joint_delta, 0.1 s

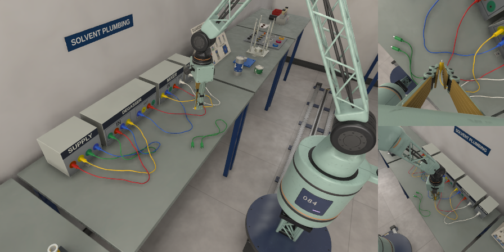R joints 89 29 116 -2 36 -44, 34 -652 918, -2 1 -100, -69 -73 0, 12. Torso joints 41. Camera 959 -192 1651, -67 -37 -65, -52 85 5

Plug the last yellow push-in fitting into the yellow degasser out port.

R476523453516516620488
